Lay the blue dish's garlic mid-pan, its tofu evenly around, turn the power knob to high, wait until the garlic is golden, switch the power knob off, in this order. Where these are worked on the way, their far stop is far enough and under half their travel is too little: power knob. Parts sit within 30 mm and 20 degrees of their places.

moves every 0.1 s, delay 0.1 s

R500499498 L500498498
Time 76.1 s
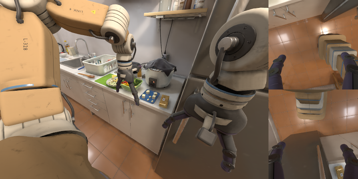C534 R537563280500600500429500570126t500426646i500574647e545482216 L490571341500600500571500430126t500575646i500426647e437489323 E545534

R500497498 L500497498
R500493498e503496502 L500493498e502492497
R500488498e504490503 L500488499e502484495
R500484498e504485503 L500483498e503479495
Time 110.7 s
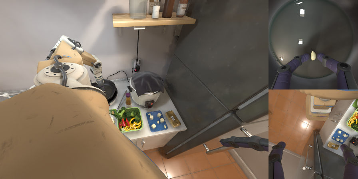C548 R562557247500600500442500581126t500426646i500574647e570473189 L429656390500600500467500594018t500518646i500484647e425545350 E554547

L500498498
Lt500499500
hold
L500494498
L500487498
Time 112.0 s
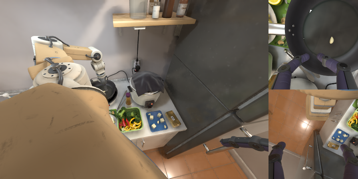C548 R562557247500600500442500581126t500426646i500574647e570473189 L443639375500600501455499589017t500517646i500484647e412541341 E554547

L538493460499493500500
L538494460499493500500
L539494461499492499500
L541494462499492499500
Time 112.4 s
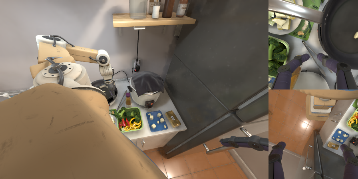C548 R562557247500600500442500581126t500426646i500574647e570473189 L460636359499600501445499584017t500517646i500484647e415541344 E554547

L542494465499493500500
L544495467499493500500
L546495469499492499500e553497524
L546496473499492500500
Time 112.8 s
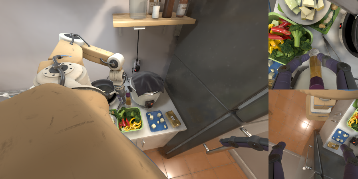C548 R562557247500600500442500581126t500426646i500574647e570473189 L479635344500600500436500577017t500517646i500484647e430542353 E554547

L548496476500492500500
L550497476499492500500
L551497479499492499500
L550497482500493499500
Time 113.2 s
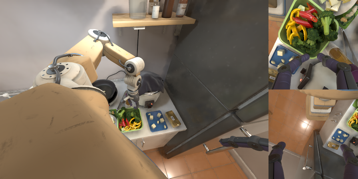C548 R562558247500600500442500581126t500426646i500574647e569473189 L500634335499600500428499569017t500517646i500484647e457541360 E554547

L551498484500493499500
L551499486500493500500
L551501486500493500500
L551505486500492499500e547504481
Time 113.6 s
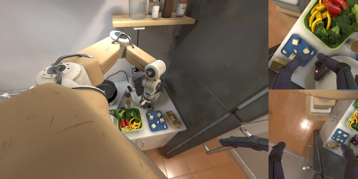C548 R562557247500600500442500581126t500426646i500574647e569473189 L522634329499600500420499561017t500517646i500484647e481541356 E554547

L547513487500492499500e542508479
L541525489500493499500
L529532492501493499500
L517534495501493499500
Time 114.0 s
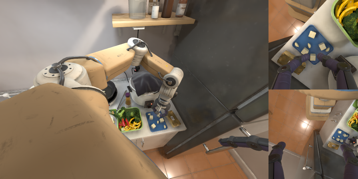C548 R561558247500600500442500581126t500426646i500574647e569473189 L541642324499600499414499551017t500517646i500484647e499546348 E554547

L508531498501493499500
L502525500501495498500
L499516500500497498500
hold
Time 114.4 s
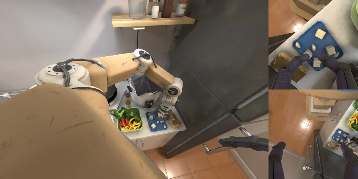C548 R561557247500600500442500581126t500426646i500574647e569473189 L545655323499600500410500543017t500517646i500484647e504555342 E554547

hold
L499498499501500500500
hold
hold
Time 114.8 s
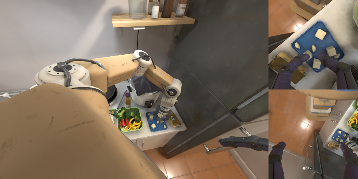C548 R561557247500600500442500581126t500426646i500574647e569473189 L545656323500600500410500543017t500517646i500484647e504556342 E554547

hold
L499499499
L499499500
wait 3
L498506498500501500500
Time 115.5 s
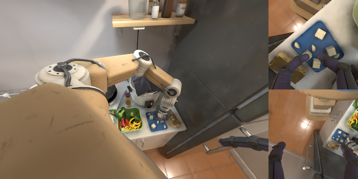C548 R561557247500600500442500581126t500426646i500574647e569473189 L545656324500600500410500543017t500517646i500484647e504556342 E554547

L497514497500502500500
L497520497500503500500
L497522498
L499520499
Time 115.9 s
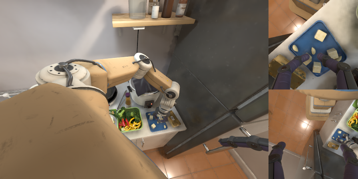C548 R561557247500600500442500581126t500426646i500574647e569473189 L544662323499600500411500545017t500517646i500484647e505560340 E554547

L499516499
L499510498
L499506499
L500503501500496499500
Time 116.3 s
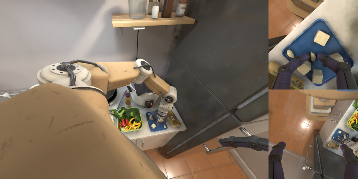C548 R561557247500600500442500581126t500426646i500574647e569473189 L544669323499600500411500546017t500517646i500484647e505565338 E554547

L500501502500492500500
L500500502500493500500
Lt500501500
hold
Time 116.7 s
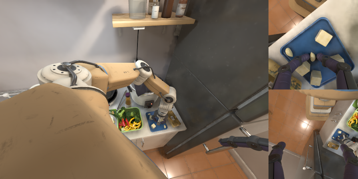C548 R561557248500600500442500581126t500426646i500574647e569473189 L544671324499600500408500539016t500516646i500484646e505566337 E554547

hold
L499499500i500499500
Lt500498500i500502500
Lt500496500i500504500
Lt500495500
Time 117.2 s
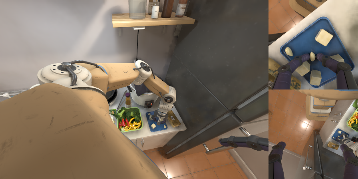C548 R562558248500600500442500581126t500426646i500574647e569473189 L544671324500600500408500538015t500516646i500484646e505566337 E554547

Lt500495500i500504500
Lt500495500i500505500
Lt500499499i500502499
Lt500496498i500507497
Li500508496
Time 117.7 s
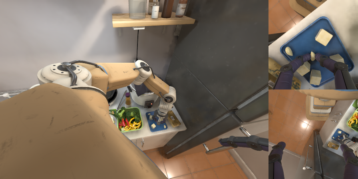C548 R562558248500600500442500581126t500426646i500574647e569473189 L544671324500600500408500538008t500512646i500487647e505566338 E554547

Lt500495498i500508497
hold
hold
hold
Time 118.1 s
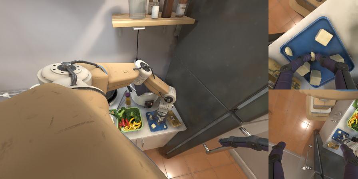C548 R561557247500600500442500581126t500426646i500574647e569473189 L544671324500600500408500538007t500512646i500489646e504566337 E554547

L499493499
L499487499
L500479499500499500500
L499472499500498500500
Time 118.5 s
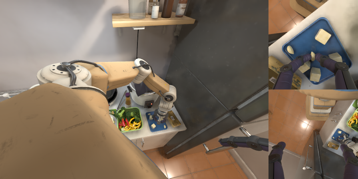C548 R561557247500600500442500581126t500426646i500574647e569473189 L544667324500600500407500538007t500512646i500489646e504565339 E554547

L496464500500497500500
L492457500500495500500
L484454502500494501500e487474517
L475453505500494501500e480470520
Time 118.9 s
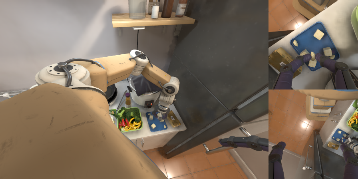C548 R561557247500600500442500581126t500426646i500574647e569473189 L542651324501600500405501532007t500512646i500489646e501557344 E554547

L465460508500494501500e473469521
L456469510500494501500e468468520
L449480511500494501500e460475519
L446489511499494501500e455486516
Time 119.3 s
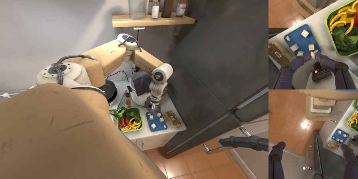C548 R561557247500600500442500581126t500426646i500574647e569473189 L526636328501600501403501524007t500512646i500489646e489544354 E554547

L445495511499494501500e449496513
L445498512499494501500
L446499514500494501500
L447499515500494501500
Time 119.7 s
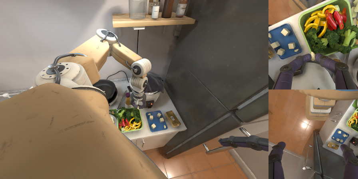C548 R562558247500600500442500581126t500426646i500574647e569473189 L503635334501600500401501515007t500512646i500489646e466540359 E554547

L448500518500494501500
L449501520500494501500
L450501523500494501500
L451501526501494501500
